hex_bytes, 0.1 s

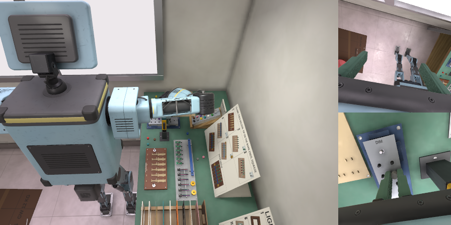R -12 1102 837, 0 100 1, 3 1 -100, 13. L -694 671 970, 0 100 0, 100 0 3, 110. Base. Camera 1146, 0 77 64, 100 0 0

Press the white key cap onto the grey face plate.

7FE7F981F800800800FFF800800800800800800000800800800
